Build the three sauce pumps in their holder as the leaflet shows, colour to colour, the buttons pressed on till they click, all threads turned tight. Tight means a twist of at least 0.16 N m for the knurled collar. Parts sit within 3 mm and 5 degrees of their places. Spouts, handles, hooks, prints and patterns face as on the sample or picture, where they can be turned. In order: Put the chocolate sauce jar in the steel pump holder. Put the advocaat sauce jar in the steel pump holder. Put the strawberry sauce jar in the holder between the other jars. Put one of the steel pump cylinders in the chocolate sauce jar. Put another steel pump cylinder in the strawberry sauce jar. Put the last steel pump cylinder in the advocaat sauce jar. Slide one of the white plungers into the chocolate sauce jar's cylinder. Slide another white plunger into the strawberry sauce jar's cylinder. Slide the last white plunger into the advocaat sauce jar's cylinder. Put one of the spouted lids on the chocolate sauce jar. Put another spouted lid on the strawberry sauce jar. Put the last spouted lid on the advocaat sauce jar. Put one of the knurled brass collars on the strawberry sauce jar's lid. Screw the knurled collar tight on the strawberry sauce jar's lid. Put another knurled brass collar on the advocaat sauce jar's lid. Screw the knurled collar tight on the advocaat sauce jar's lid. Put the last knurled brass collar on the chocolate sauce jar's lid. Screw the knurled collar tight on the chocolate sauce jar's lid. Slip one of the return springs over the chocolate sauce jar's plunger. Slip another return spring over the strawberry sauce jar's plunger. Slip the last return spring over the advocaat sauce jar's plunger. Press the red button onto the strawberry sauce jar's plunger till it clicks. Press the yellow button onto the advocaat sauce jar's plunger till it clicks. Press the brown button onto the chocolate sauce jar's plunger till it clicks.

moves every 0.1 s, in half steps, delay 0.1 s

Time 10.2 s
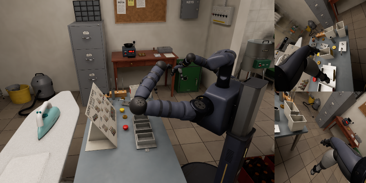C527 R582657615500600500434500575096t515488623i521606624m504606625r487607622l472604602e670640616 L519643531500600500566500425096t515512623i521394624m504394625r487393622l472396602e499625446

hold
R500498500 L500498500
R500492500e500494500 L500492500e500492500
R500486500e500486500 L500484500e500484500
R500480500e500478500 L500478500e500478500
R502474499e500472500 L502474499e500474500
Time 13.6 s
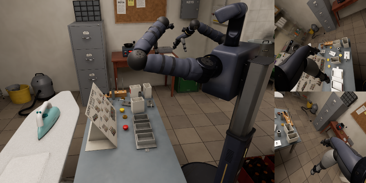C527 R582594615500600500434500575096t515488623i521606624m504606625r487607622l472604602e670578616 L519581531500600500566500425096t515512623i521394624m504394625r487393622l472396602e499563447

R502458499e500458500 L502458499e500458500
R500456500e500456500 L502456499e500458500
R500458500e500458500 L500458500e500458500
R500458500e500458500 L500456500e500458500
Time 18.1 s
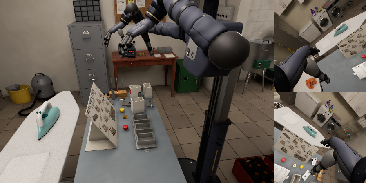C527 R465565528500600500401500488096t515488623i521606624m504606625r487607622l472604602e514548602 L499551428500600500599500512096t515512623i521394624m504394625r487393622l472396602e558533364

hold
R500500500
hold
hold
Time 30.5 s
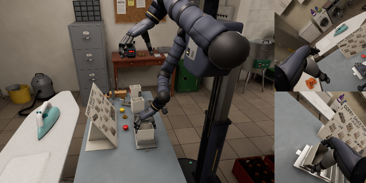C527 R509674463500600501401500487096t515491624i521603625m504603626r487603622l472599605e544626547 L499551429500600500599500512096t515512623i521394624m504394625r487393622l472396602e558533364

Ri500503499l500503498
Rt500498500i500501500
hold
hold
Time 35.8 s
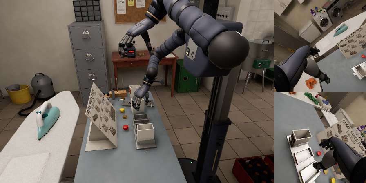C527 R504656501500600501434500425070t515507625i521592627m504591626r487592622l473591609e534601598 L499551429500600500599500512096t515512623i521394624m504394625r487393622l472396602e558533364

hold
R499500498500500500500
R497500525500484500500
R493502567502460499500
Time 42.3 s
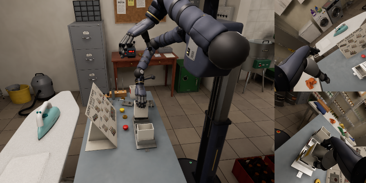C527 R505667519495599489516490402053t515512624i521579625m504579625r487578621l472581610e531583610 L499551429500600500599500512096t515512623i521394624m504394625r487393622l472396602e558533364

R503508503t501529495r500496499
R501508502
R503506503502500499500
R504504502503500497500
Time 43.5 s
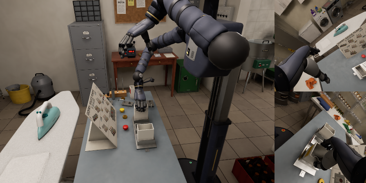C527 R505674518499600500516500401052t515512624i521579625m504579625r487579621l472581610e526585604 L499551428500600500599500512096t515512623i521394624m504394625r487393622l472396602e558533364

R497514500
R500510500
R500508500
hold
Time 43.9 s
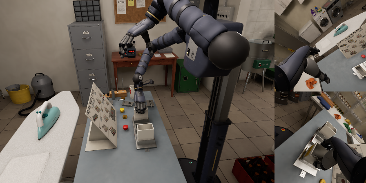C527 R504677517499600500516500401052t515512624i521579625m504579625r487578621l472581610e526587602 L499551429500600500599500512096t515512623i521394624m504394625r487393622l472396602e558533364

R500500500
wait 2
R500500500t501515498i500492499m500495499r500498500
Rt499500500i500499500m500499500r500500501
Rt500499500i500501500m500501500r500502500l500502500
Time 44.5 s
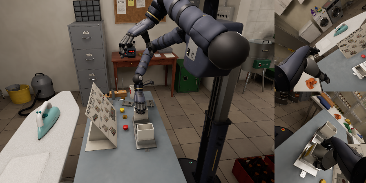C527 R504678517499600500516500401053t515511624i521580625m504579625r487579621l472581610e525588602 L499551429500600500599500512096t515512623i521394624m504394625r487393622l472396602e558533364

Rt500498500i500503500m500503500r500503500l500503500
Rt500497500i500504500m500504500r500504499l500505500
Rt500493500i500508500m500508500r500508500l500507499
Rt500493500i500508500m500509500r500509500l500507499
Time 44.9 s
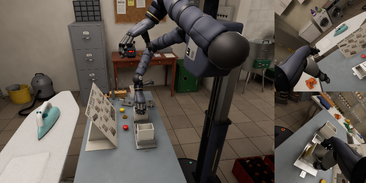C527 R504678517499600500516500401061t515508624i521583625m504583626r487583621l472586610e525588602 L499551429500600500599500512096t515512623i521394624m504394625r487393622l472396602e558533364

Rt500496500m500506500
Rt500499500
hold
Rt500501500
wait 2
R500494500
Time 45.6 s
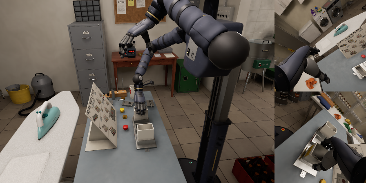C527 R504678517499600500516500401072t515503624i521590625m504590626r487591621l472592608e525588602 L499551429500600500599500512096t515512623i521394624m504394625r487393622l472396602e558533364

R500484500
R500460503502506499500
R500442513502514499500
R493440539500534500500e529452551
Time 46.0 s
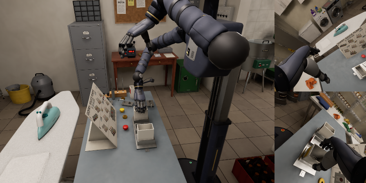C527 R504672518499600500513500401072t515503624i521590625m504590626r487591621l472592608e526585603 L499551428500600500599500512096t515512623i521394624m504394625r487393622l472396602e558533364

R490450564498554501500e550448565
R489462576498564501500e564458564
R489472576499566498500e571472556
R488478571499566498500
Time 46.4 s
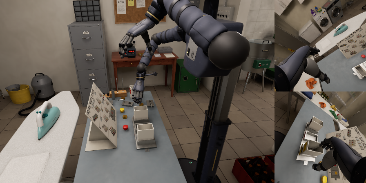C527 R502662532499600500473500404072t515503624i521590625m504590626r487591621l472592608e535575616 L499551429500600500599500512096t515512623i521394624m504394625r487393622l472396602e558533364

R487480567499566498500
R487484564500566500500
R487488564500564500500
R489490566500564500500
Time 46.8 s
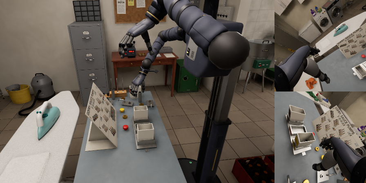C527 R499658546499600500431499428072t515503624i521590625m504590626r487591621l472592608e550572624 L499551428500600500599500512096t515512623i521394624m504394625r487393622l472396602e558533364

R489492566500566500500
R487494564500566500500
R486498563500566500500
R488500561500566500500
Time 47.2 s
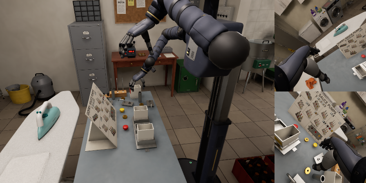C527 R497656561499600500405499469072t515503624i521590625m504590626r487591621l472592608e557568628 L499551429500600500599500512096t515512623i521394624m504394625r487393622l472396602e558533364

R489502563500566500500
R490506564500564500500
R489508563500564500500
R489512563500566500500
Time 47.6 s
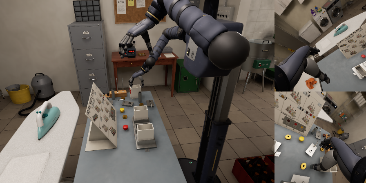C527 R495657574499600500402499517072t515503624i521590625m504590626r487591621l472592608e559568628 L499551429500600500599500512096t515512623i521394624m504394625r487393622l472396602e558533364

R489514566500566500500
R489516566500564497500e487514493
R487518567502564499500e482516491
R487522567500564500500
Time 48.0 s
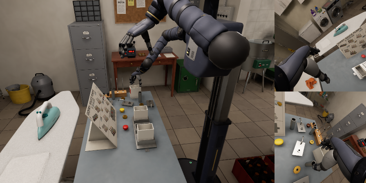C527 R492660589500600500422500562072t515503624i521590625m504590626r487591621l472592608e558571627 L499551429500600500599500512096t515512623i521394624m504394625r487393622l472396602e558533364

R490528570500564500500
R488530571502562499500
R487530570502558499500
R490524554500542500500
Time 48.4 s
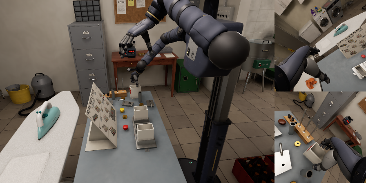C527 R489666604500600500459500591072t515503624i521590625m504590626r487591621l472592608e555576625 L499551429500600500599500512096t515512623i521394624m504394625r487393622l472396602e558533364

R493516536500526500500
R497508518500512500500
R498502504501504502500
hold
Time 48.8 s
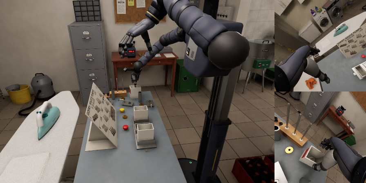C527 R488669611500600499476501597072t515503624i521590625m504590626r487591621l472592608e553579623 L499551429500600500599500512096t515512623i521394624m504394625r487393622l472396602e558533364

R502500499
R502502499t500498500i500502500m500502500r501502500l500502499
R500512500
R500524500500500497500
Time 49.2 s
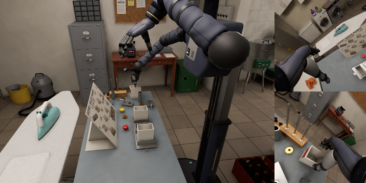C527 R488670611500600500476500597074t515502624i521591625m504591626r487592621l472593608e553580623 L499551429500600500599500512096t515512623i521394624m504394625r487393622l472396602e558533364

R502532499r500501500
R500536500
R500534500
R502526499
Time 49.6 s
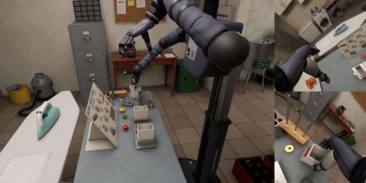C527 R488677611501600500476500597076t515501624i521592625m503592626r488593621l472594607e552584621 L499551429500600500599500512096t515512623i521394624m504394625r487393622l472396602e558533364

R502518499
R500512500
hold
hold
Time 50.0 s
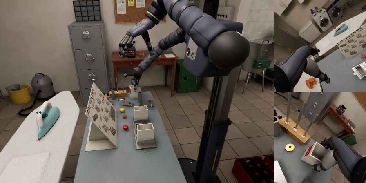C527 R488681611501600500476500597076t515501624i521592625m503592626r488593621l472594607e552586619 L499551429500600500599500512096t515512623i521394624m504394625r487393622l472396602e558533364

hold
Rt500508500i500492500m501492500r500491500l500490502
Rt500512500i500488500m501488500r500488500
Rt500511500i500489500m500488500r500488500l500491501
Rt500510500i500495500m500495500r500495500l500494500
Rt500499500i501500500m500500499r500494500l500494500
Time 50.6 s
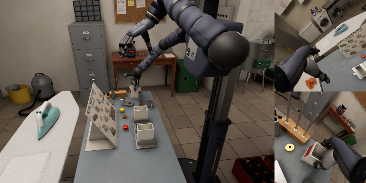C527 R488681611501600500476500597056t515511625i521582625m504582626r488582621l472584609e552587619 L499551429500600500599500512096t515512623i521394624m504394625r487393622l472396602e558533364

Rt501513499i500494500m500497499r500499500
Rt501526495i500486498m500493498r500497500
Rt502536492i499481497m500490498r500495499l501498500
R500498500l501497500
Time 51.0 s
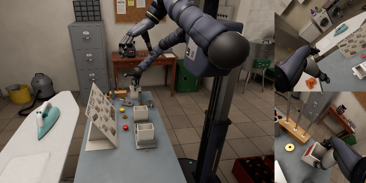C527 R488681611501600500476500597054t516512624i521581626m504581625r488580622l472579609e552587619 L499551429500600500599500512096t515512623i521394624m504394625r487393622l472396602e558533364

R500492500t501536491i500479496m500487498r500494499
R500478500500496500500
R500458497500488500500l500497500
R500434490500476500500t500535491i500480497m501489498
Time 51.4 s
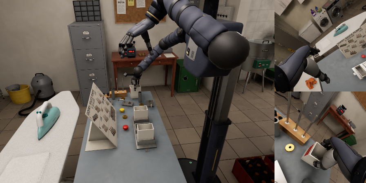C527 R488679611501600500475500597052t517513625i521580625m504579625r487579621l472578609e552585620 L499551429500600500599500512096t515512623i521394624m504394625r487393622l472396602e558533364

R495410478500462500500t500533492i499482497m501490498
R492402458500450500500t499530493i499483497m501491498r501496500
R491408435500444500500t499528494i500485497m500492498
R491424415500440500500t498527495i500485498l501498500
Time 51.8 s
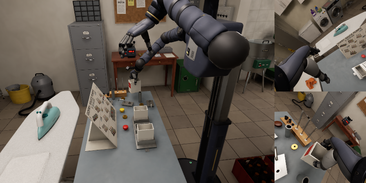C527 R487661606501600501450500587052t517512625i520580625m504579625r487578621l472577609e556573626 L499551429500600500599500512096t515512623i521394624m504394625r487393622l472396602e558533364

R492442404500440500500t498527495i500486498
R494458400498440501500t498526495i500487498m500493499
R495468399497438500500e486496496
R501476399499438498500t498527495i500486498e485504494
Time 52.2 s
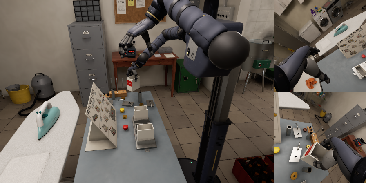C527 R485648586500600501417499556053t516512624i521579625m504579625r488578622l472577609e557569627 L499551428500600500599500512096t515512623i521394624m504394625r487393622l472396602e558533364

R504480399500438500500t498529494i500485498m501492498e487514493
R509484400500438500500t498531494i500484498m501491498e485516491
R511484402498440501500
R513486402497440500500
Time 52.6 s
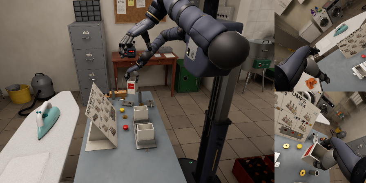C527 R486643564500600501401500512053t516512624i521579625m504579625r488578622l472577609e553571626 L499551429500600500599500512096t515512623i521394624m504394625r487393622l472396602e558533364

R516486402499438498500t498530494
R519486405500438500500
R522486406500440500500
R526488405500440500500
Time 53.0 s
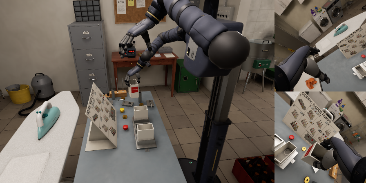C527 R489640543500600501406500466053t516512624i521579626m504579625r488578622l472577609e548576622 L499551429500600500599500512096t515512623i521394624m504394625r487393622l472396602e558533364

R529486402500438500500e452520469
R532486402500438500500i499486497m500492498l500498500e446516464
R535488403497438500500
R539498402499438498500
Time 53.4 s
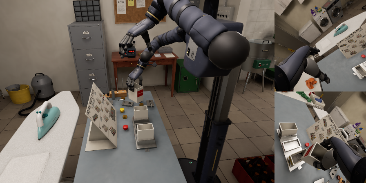C527 R495638522499600501431500428053t515512624i521579626m504579625r488578622l472577609e537580615 L499551429500600500599500512096t515512623i521394624m504394625r487393622l472396602e558533364

R541512401500438500500
R538536407500440500500t499531493i500485498
R533566422500442500500
R524590444498444501500
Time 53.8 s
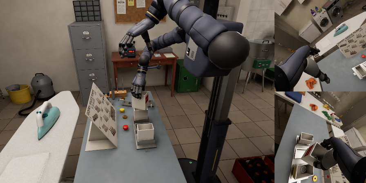C527 R504641500500600501471500404053t515512624i521579625m504579625r488578622l472577609e525587602 L499551429500600500599500512096t515512623i521394624m504394625r487393622l472396602e558533364

R516602469498448501500
R508590488498460501500
R502564496498476501500
R500536500500490500500e494504487
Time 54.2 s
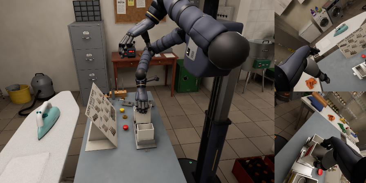C527 R508661492499600500508500400053t515512624i521579625m504579625r488578622l472577609e520593591 L499551428500600500599500512096t515512623i521394624m504394625r487393622l472396602e558533364

hold
hold
Rt499530494
hold
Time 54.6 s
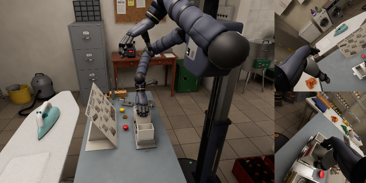C527 R508666492499600500512500401053t515512624i521579625m504579625r488578622l472577609e519594589 L499551428500600500599500512096t515512623i521394624m504394625r487393622l472396602e558533364

R501500504494498502500
R503504507488496507500
R506506511485494510500
R504506512486494508500t499529494i500486498
